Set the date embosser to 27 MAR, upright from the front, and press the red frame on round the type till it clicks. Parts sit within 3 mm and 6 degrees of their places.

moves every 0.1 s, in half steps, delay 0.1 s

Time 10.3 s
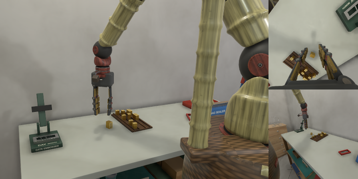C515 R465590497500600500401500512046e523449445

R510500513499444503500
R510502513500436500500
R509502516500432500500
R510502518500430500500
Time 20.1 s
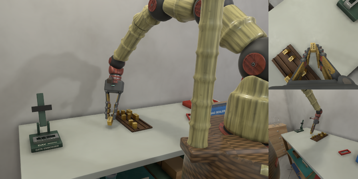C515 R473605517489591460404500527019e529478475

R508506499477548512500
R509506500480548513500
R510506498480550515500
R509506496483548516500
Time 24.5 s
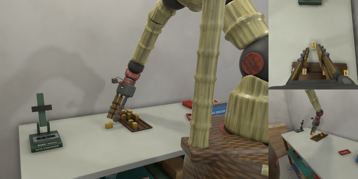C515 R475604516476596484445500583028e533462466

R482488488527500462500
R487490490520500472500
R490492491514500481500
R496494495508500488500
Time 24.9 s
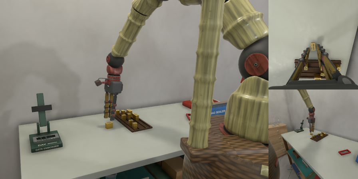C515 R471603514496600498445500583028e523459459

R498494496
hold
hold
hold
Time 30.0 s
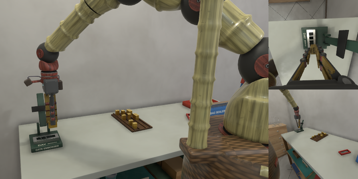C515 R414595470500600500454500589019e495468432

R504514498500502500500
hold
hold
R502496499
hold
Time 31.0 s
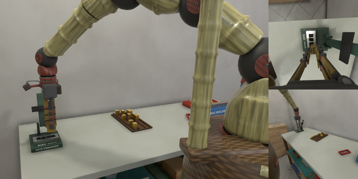C515 R414597470500600500454500589019e494470433

hold
hold
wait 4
R502500495
R502506490
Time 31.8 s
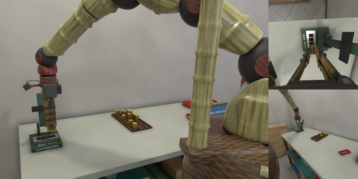C515 R414597470500600500454500589019e494470432

R502510488501498502500
R500510489
R502504490
R502500495
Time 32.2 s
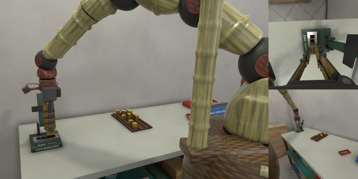C515 R414600468500600500454500589019e494471432

hold
hold
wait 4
R503496497
R503498497499500498500
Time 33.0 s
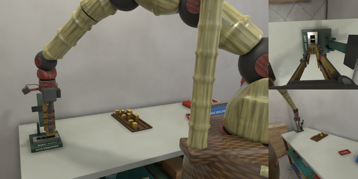C515 R413600468499600500454500589019e494471432

R503500497497500499500
R504502498
R504502498
R504502498
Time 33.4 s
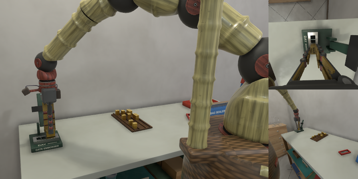C515 R414602468500600499454501589019e493473432

R504504498
R504506498
R503506497
R503504497
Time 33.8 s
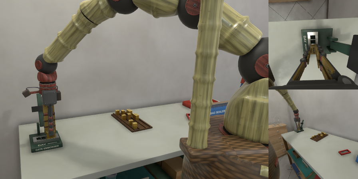C515 R413604468500600499454501589019e493474432

R503504497
R504504498
R504502498
hold
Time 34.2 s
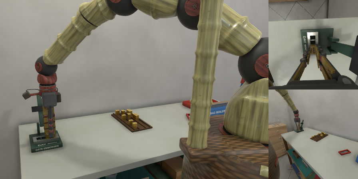C515 R414606468500600499454501589019e492475433

hold
R503498497500500500510
R503498497500500500509
hold
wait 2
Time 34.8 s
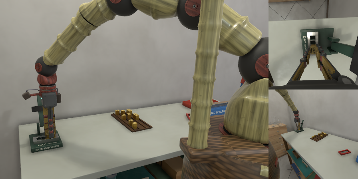C515 R414606468500600499454501589027e492475432

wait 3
R502494499
hold
hold
R502488499
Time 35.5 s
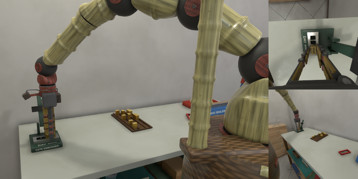C515 R414606468500600499454501589028e492475433

R504478498
R507460501
R515450509502500499500
R534450527502502499500
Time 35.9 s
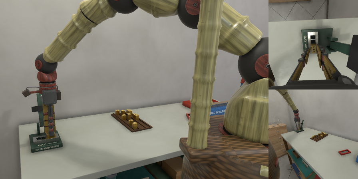C515 R414600469500600499454501589028e494470432

R555458546500504500500
R570472561500506500500
R576486569500506500500
R578494569500506500500
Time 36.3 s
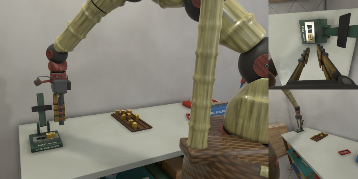C515 R426593480500600500457500590028e503462438

R580496568500506500500
R578496569502506499500
R580496568501506497500
R580496568501506497500
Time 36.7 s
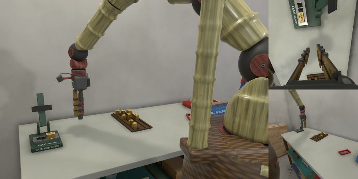C515 R443593495499600500461500592028e512459446

R579496570500506500500
R579496570500506500500
R580496568502506499500
R580496568502506499500
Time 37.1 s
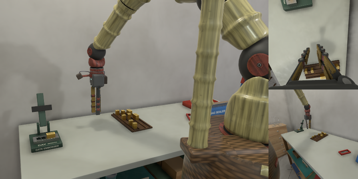C515 R461593511500600499465500594028e521457455

R578494569502506499500
R579496570502506499500
R580496568500506500500
R579498566500506500500
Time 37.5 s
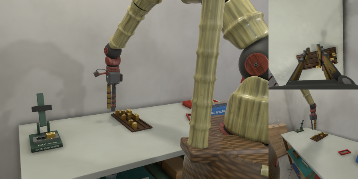C515 R478593527500600500470500595028e530458463

R574502566502506499500
R563512555
R549518542
R527524523
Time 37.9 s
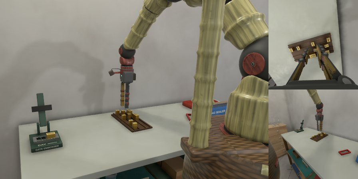C515 R494596541500600500473500596028e537461470

R509524507
R504516498
R503504497
hold
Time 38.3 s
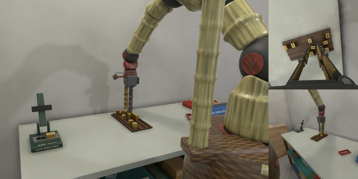C515 R495601542500600500473500596028e536464472

hold
hold
hold
hold
hold
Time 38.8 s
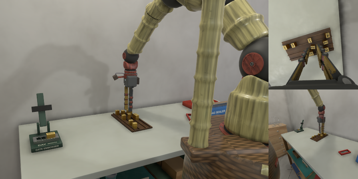C515 R495600542500600500473500596028e536464472

R501496497
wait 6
R503504497500502500500
R503514497
R503522497
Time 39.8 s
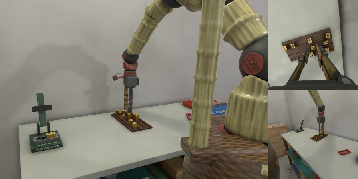C515 R495602542500600500474500596028e536465472

R504526498
R504524498
R503520497
hold
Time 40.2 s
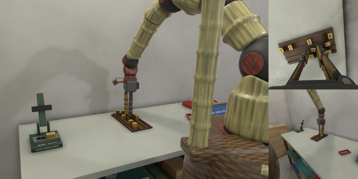C515 R495608542500600500474500596028e535469474

R503500497
hold
R504496498500500500484
R502496499
hold
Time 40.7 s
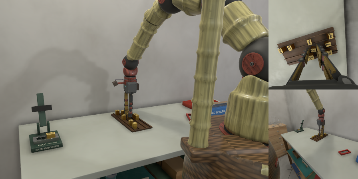C515 R495609542500600500474500596028e535469474

hold
hold
hold
hold
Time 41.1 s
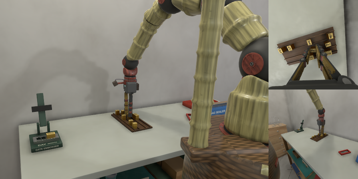C515 R495609542500600500474500596020e535469474

hold
hold
R502496499500500500490
hold
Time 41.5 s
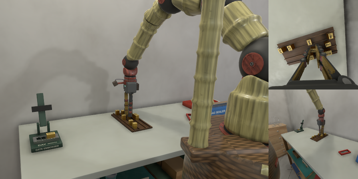C515 R495609542500600500474500596019e535469474

hold
R503496497
hold
hold
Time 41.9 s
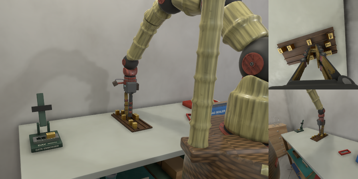C515 R495609542500600500474500596019e535469474

hold
hold
R502488499
R502476499
R502458499
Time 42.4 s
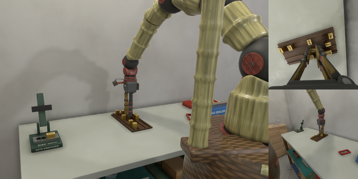C515 R495606542500600500473500596019e535468473

R500442496500498500500
R486430482500488500500
R468428471500474500500
R452446455498454501500
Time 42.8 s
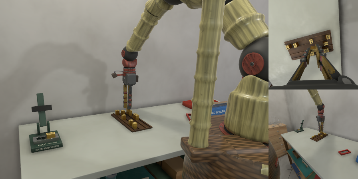C515 R491594539500600501464499593019e536459468

R442470447498438501500
R439488446500430500500
R442494447500430500500
R444496446498430501500
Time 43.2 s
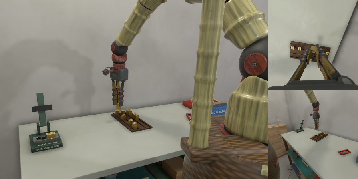C515 R476590526500600500419500559019e529456461

R441494445498430501500
R441494445498430501500
R441496445498430501500
R441496445499430503500
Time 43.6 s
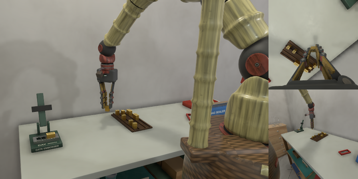C515 R463590514501600500400501510019e522456455

R442496447501430502500
R442496447501430502500
R441496445498430501500
R441496445498430501500
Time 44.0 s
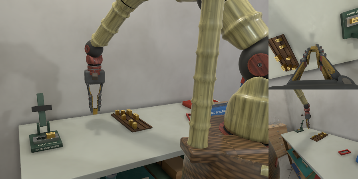C515 R449590503501600500410500457019e515458449

R441496445498428501500
R441494445499428503500
R442494447501430502500
R444496446500430500500
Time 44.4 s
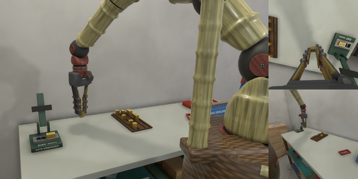C515 R437590492500600500439500420019e508460443

R441496445498430501500
R439496446499430503500
R441496445499430503500
R441494445501430502500
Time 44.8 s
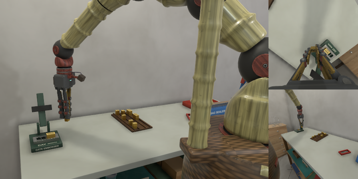C515 R421590479500600500495500400019e501464437

R441496445500430500500
R438498444498432501500
R438502442499440503500
R445510448501460502500
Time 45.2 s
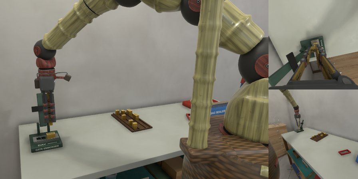C515 R409591469500600500538500408019e494470431

R457518456501480502500
R476524475
R494526492
R504516500
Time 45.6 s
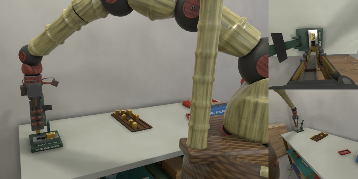C515 R402597463500600500546500411019e489477428

hold
R504496498500500500500
R503496497
hold
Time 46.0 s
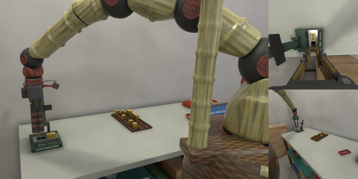C515 R403598463500600500546500411019e489477428

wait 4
R504494498
hold
hold
R504496498
hold
hold
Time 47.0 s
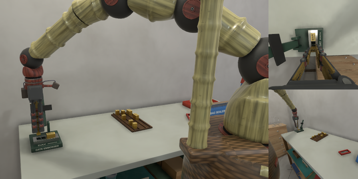C515 R403598463500600500546500411019e489477428

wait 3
R503498497
R503502497
R502504495
R501504497
R502504499
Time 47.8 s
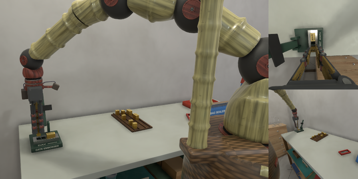C515 R403599462500600500546500411019e489478428

R504504498
R504504498
R504506498
R504506498
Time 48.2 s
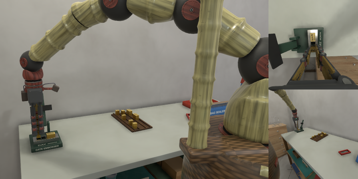C515 R403601463500600500546500411019e488479428

R503506497
R501504497
R504504498
R504504498
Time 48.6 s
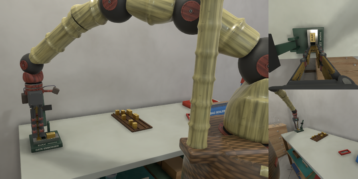C515 R403603462500600500546500411019e488481429

R504504498
R502504499
R504504498
R504502498
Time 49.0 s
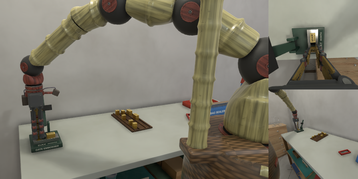C515 R403605463500600500546500411019e487482429

hold
hold
R503498497500500500510
R503498497500500500509
hold
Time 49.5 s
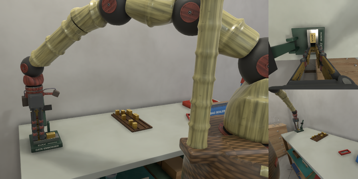C515 R403606463500600500546500411019e487482429

hold
hold
hold
hold
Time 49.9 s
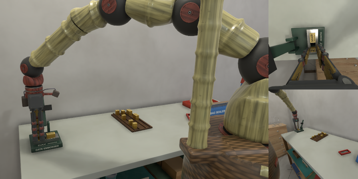C515 R403606462500600500546500411028e487482429

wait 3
R504486498
R504476500
R508458503
R515448509
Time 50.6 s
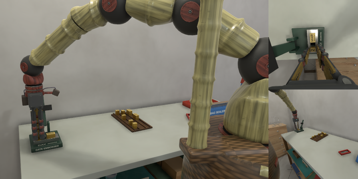C515 R403603463500600500546500411028e489479429

R537448525
R564460542500498500500
R579474555
R584486562500498500500
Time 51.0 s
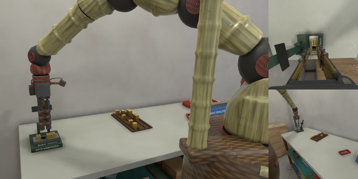C515 R413594470500600500547500412028e496468433

R583494566500496500500
R582496569
R580496572501498497500
R578496573501498497500
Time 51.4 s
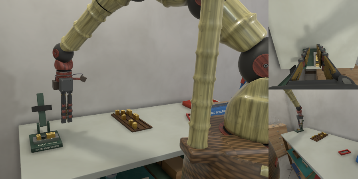C515 R431593485499600500549500413028e505462441

R573496577500496500500
R571496578
R568496582502498499500
R568496582502496499500
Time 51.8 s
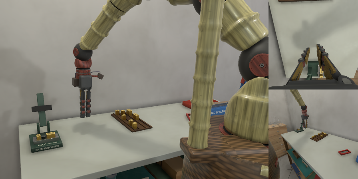C515 R446593502499600499550500414028e514461450

R566496582
R567496584502498499500
R567496584502498499500
R566496582500496500500
